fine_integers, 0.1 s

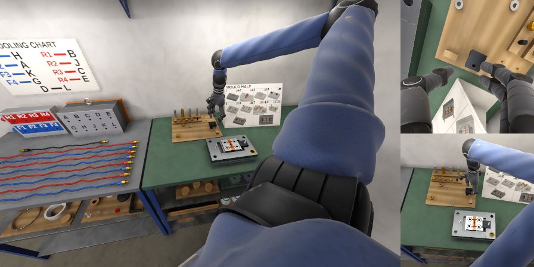R 595 -670 104, 1 0 -100, 97 -22 1, 52, tips 0 -38 176, 15 36 178, -15 36 178. Base. Head -44 40. Camera 115 -68 609, 55 -52 -65, -69 -72 0
59468,-67014,10357,24515,19514,96,5212,0,-3846,17637,1517,3610,17800,-1517,3621,17799,0,0,0,-7611,6993

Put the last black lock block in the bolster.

61317,-67214,8866,26793,16112,221,5231,0,-3905,17616,1517,3588,17799,-1517,3623,17797,1,2,2,-7597,6994
